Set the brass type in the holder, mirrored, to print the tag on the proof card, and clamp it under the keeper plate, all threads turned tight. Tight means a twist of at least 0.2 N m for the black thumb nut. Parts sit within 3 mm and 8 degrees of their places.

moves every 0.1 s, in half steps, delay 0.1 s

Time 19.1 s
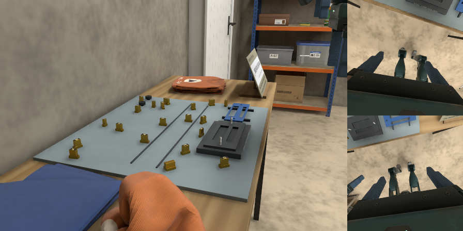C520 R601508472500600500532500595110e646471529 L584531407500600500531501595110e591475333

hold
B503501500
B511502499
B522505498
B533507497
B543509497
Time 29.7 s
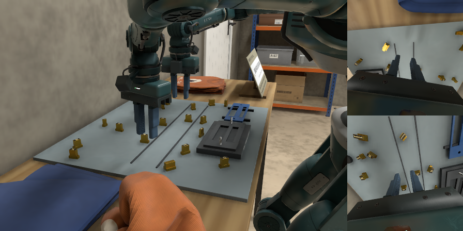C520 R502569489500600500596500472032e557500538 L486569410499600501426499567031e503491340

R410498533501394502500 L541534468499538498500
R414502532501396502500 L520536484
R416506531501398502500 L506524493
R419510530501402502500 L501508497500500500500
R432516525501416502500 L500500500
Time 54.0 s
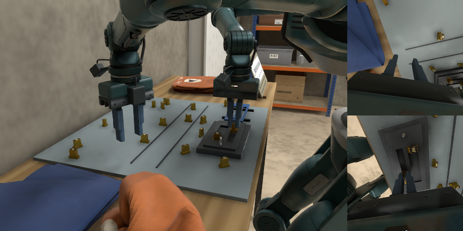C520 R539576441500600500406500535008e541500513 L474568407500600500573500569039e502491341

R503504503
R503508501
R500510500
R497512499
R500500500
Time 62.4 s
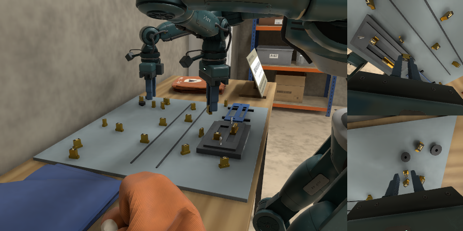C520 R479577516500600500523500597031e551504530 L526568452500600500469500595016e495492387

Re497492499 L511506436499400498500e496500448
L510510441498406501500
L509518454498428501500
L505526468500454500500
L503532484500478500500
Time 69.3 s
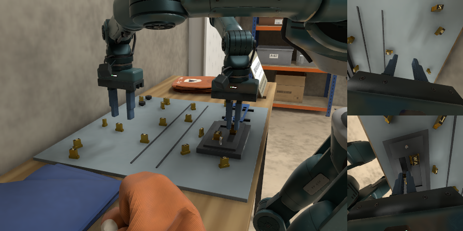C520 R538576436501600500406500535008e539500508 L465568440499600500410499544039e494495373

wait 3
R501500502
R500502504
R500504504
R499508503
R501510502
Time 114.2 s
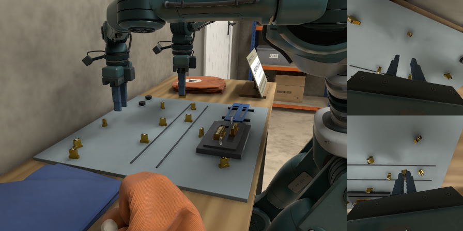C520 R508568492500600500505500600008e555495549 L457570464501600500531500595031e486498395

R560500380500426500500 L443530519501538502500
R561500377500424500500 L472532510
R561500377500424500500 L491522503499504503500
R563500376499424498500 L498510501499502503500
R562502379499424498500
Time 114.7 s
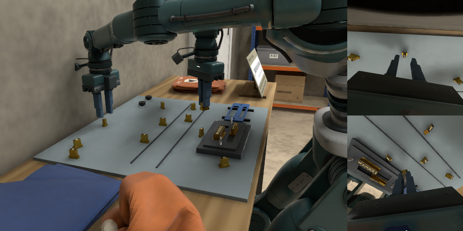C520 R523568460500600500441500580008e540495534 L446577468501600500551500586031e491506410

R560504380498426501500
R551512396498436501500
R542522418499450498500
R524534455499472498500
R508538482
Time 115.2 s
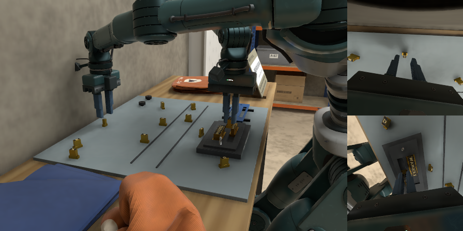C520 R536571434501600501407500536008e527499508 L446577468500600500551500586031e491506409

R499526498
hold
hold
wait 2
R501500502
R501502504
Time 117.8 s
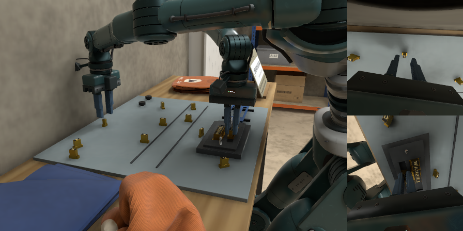C520 R537578434501600500406501535008e527503506 L446577468500600500551500586031e490506409

hold
hold
L503508497500496500487
R501500502 L508516493500492500500
L506524493500488500500
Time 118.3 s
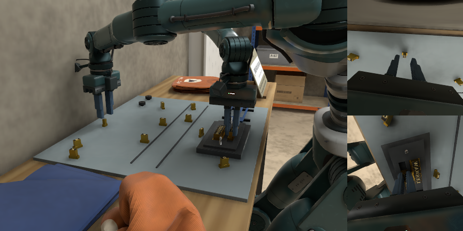C520 R537579434501600500406501535008e527503506 L447578467500600500550500587026e490506409

R501500502 L504524499500488500500
L503518501500492500500
L501510502500496500500
hold
R500500500500500500509 L500502500500498500489
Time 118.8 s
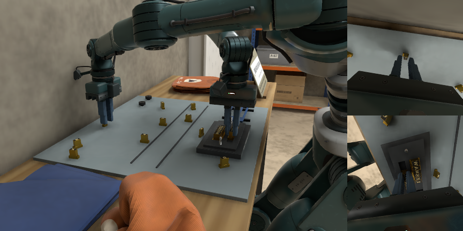C520 R537579435501600500406501535008e527503506 L448582467500600500543500590018e490508408

hold
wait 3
L500500500500500500497
hold
hold
R500482500 L500474500
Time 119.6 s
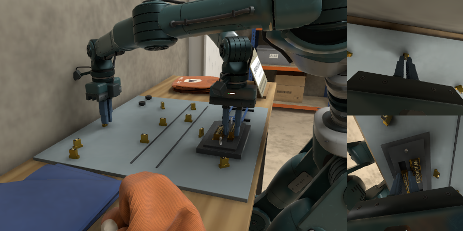C520 R537579435501600500406501535017e527503506 L448582467500600500543500591008e491508408

R500464500 L500450500500498500500
R500458500 L502442499500482500500
R501466502 L507454495500462500500
R501480502 L514466491500432500500
L519474489501406497500
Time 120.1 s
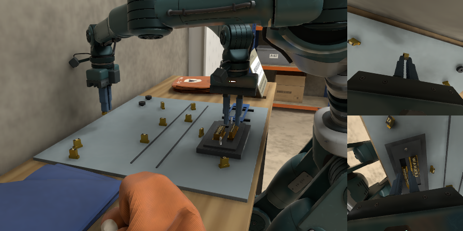C520 R537571435501600500406501535017e527499507 L449571466500600500525500597008e489502405

L525482487501392497500
L527486486499388498500
L528492483499388498500
L530496484500388500500
L530498483500386500500
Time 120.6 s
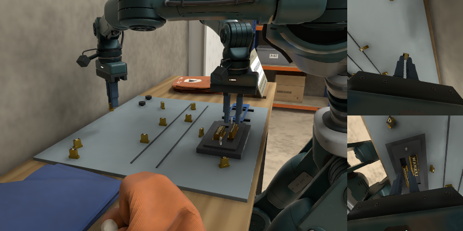C520 R537571435501600500406501535017e527498507 L455568462500600500435500576008e486498397

L530498484499386498500e494482472
L530500484501388497500e497482475
L530500484502388499500
L530500483499388498500
L530498483499388498500
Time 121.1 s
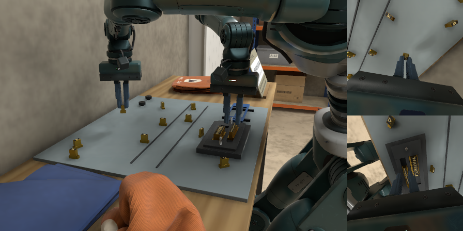C520 R537571435501600500406501535017e527499507 L463567458500600501401500486008e485494390

L530500483499388498500
L530500484499388498500
L530500484499386498500
L530500484500388500500
L530500483500388500500e500484483
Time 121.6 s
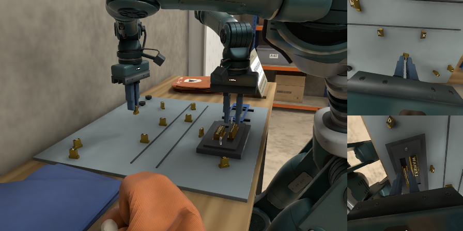C520 R537571435501600500406501535017e527499507 L471567454500600500458500409008e484491384

L530500483499388498500e501482485
L530500483499388498500e501482487
L530500484499388498500
L530500483499388498500
L530500484499390498500
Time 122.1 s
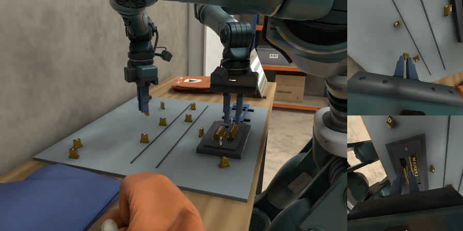C520 R537571435501600500406501535017e527499507 L479567450500600500553500415008e484487380

L527500486499404498500
L519500489499424498500
L511500494500456500500
hold
L502500499
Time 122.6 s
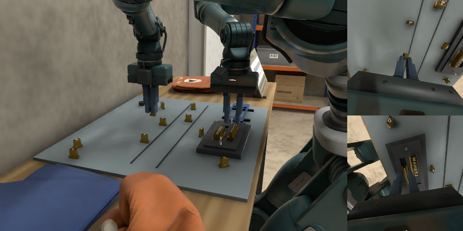C520 R537571435501600500406501535017e527498507 L484567447500600500594500465008e485486377

hold
hold
B497505500
B492513500
L499500498500498500500 B487522500
B484527500
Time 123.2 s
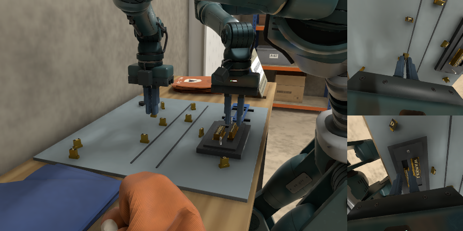C520 R537571431501600500406501535017e527498505 L484567443500600500594500465008e485486375

R499500498 B484528500
B486524500
B491516500
L501500502
hold
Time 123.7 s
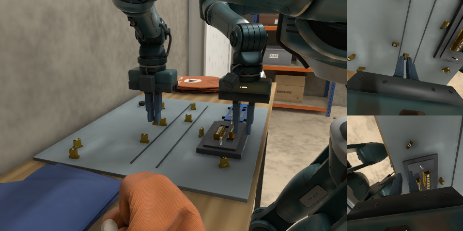C520 R540571417501600500406500535017e530498490 L487567429500600500594500466008e487486360

hold
hold
hold
hold
R499498503500504500500
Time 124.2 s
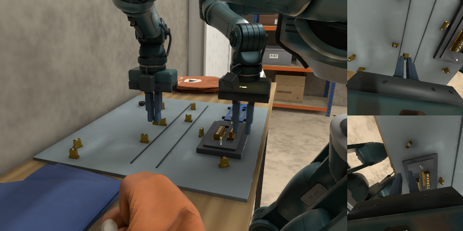C520 R539571418501600500406501535017e530498490 L487567430500600500594500466008e487486361

R492494518500518500500
R483488540500538500500
R468490574500566500500
R458494599500588500522 L502500499500504500500
R452498612500600500500 L506500500500526500500
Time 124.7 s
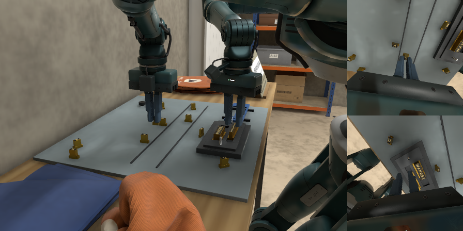C520 R535569429500600500424501565017e533497499 L487567430500600500594500466008e487486361

R452500614500602500500 L515500499500554500500
R451500614502602499500 L521500499500582500500
R451500614502602499500 L527500498500600500500
R451500614500602500500 L529500498500608500500
R452500614500600500500 L529500498501610502500e501496502
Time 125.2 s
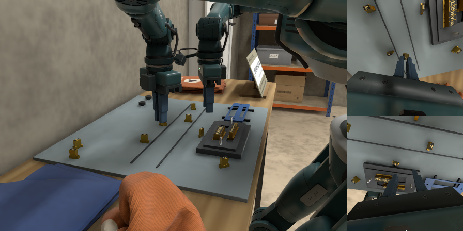C520 R522569459500600499506500600039e549497524 L492567430500600500555500417008e487486360

R451500614502602499500 L527500498501610502500e501494502
R450500612502600499500 L527500498500610500500e500494500
R453500605500594500500 L529500498500608500500
R460500594500584500500 L529500498500608500500
R471500571502564499500 L529500498500610500500
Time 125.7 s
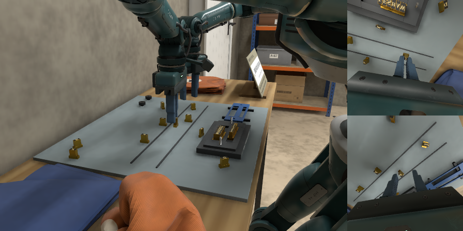C520 R511569487500600499581500559039e564497536 L499567430500600500462500408008e487486360

R481500546503540501500 L527500498500610500500
R489500521501518502500 L529500498500610500500e500496506
R496500508501506502500 L529500498500610500500e500494506
L529500498500610500500e500496506
Re497492499 L527500498502608499500e501500508
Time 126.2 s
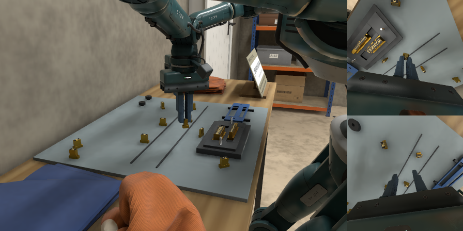C520 R507569496500600500593500536039e567498538 L506567429500600500402500481008e487486362

L527500498502610499500e500498506
L527500498500610500500e500498511
L529500498500610500500e500498513
R500500500 L529500498500608500500e502494512
L528500496500610500500
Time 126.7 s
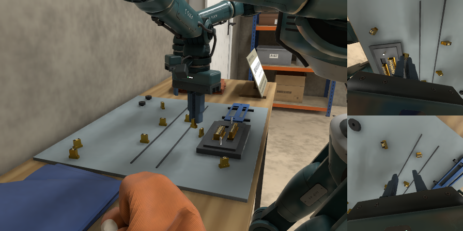C520 R507569496499600500593500536039e567496538 L513567429500600500429500571008e487485364

L528500496500610500500
L527498498502610499500
L529500498502610499500
L529500498500610500500e502490518
L527500498501608502500
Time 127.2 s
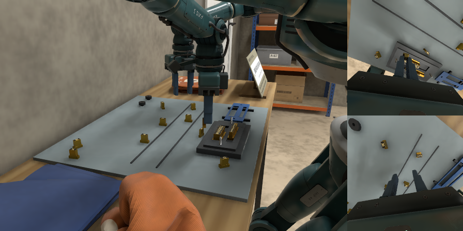C520 R507568496500600500593500536039e567497538 L521567428501600500520500598008e488485366

L527502498500608500500
L529504498502610499500
L529504498502610499500e502494518
L529504498500610500500
L527504498500610500500
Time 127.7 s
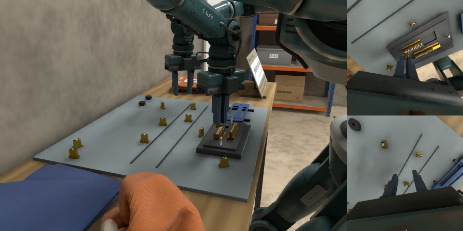C520 R507568496500600500593500536039e567497538 L528568427500600500592500538008e488484371

L525508499500604500500
L523514498500582500500
L518522498500556500500
L512530498500528500500
L504534500
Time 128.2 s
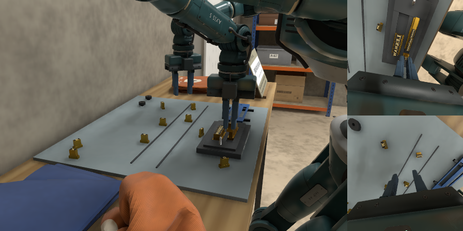C520 R507569496500600500593500536039e567497538 L534572427500600499594500467008e489485376

L500524500
L500510500500500500500
L500500500
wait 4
L501500502
L500502504
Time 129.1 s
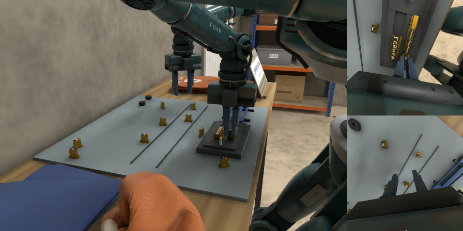C520 R507569496500600500593500536039e567497538 L534576427500600499594500466008e489488378

L500506504
L501508502
L500510500
L500510500
L500510500
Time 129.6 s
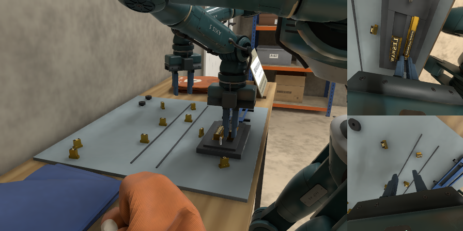C520 R507569496500600500593500536039e567497538 L534577428500600499594500466008e489489379

L500508500
L500500500
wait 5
L501500502
hold
L501500502
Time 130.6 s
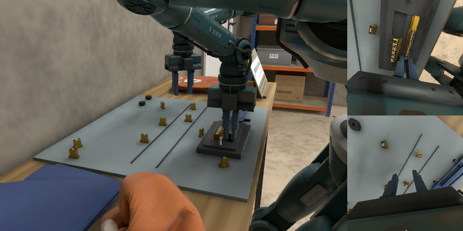C520 R507569496500600500593500536039e567497538 L534578428500600499594500466008e489490379

hold
hold
L501500502
hold
hold
L501500502
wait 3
L501500502502500499509
hold
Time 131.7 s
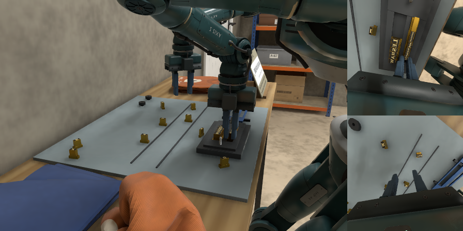C520 R507569496500600500593500536039e567497538 L534578428500600499594500466008e489490380

L500500500
hold
L500496500
L500474500
L497452499500496500500
L486452497500476500500
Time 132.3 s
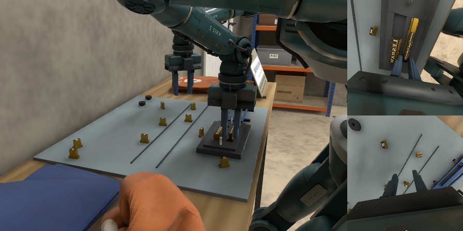C520 R507569496500600500593500536039e567497538 L535576428500600500594500466017e489488379

L472468493498452501522
L455482493498422501500
L440490492500400500500
L434496490500390500500e495498446
L432498489500390500500e499498451
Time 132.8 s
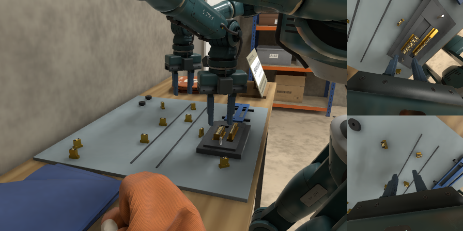C520 R507569496499600500593500536039e567497538 L526568427500600500599500517039e488484369

L432500489500388500500e500500453
L434500488500388500500e501504461
L434500488500388500500e501502463
L434502488499388498500e502506471
L434500488499388498500e503506473
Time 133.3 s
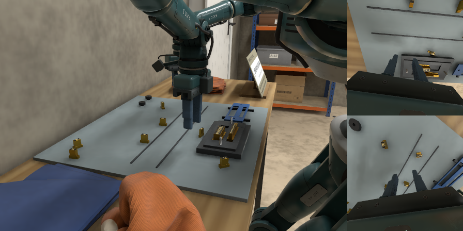C520 R507568496499600500593501536039e567497538 L509568424500600500539500592039e488484358

L434500490500390500500e502504478
L434500490498390501500e502502482
R501500497 L434500488500388500500e503502484
R505500479 L432500489500388500500
R510500453 L434500488500392500500
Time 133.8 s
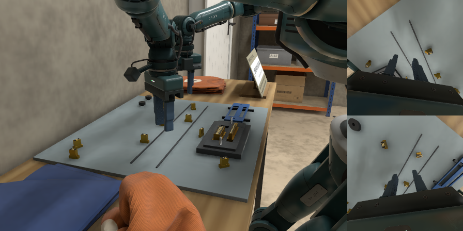C520 R507569496499600500593500536039e567497538 L491568421500600500443500582039e488485352

R519500418 L445498490500406500500
R526500392 L459500492500426500500
R531500376 L477500496500458500500
R530500374 L491500499
R531500371
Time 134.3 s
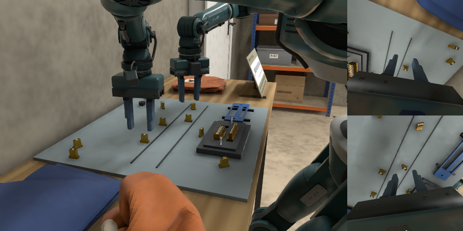C520 R512569474499600500593500536039e557498532 L479568419501600500403501523039e488487349

R530500374e427502425
R532500373 Le500492506
R530500374
R529498372
R532500373
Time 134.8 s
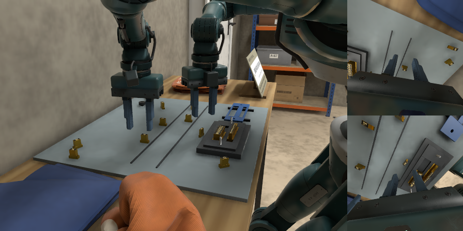C520 R520568441499600500593501536039e539499512 L479568419500600500403500522039e488485350

R532500373
R529504376 L500500500
R526520390
R521534411
R513540448
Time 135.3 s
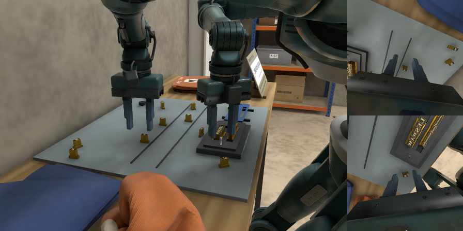C520 R527570409499600501593500536039e528503483 L479568419500600500403500522039e488486350

R506536481
R501522497
R500508500
hold
hold
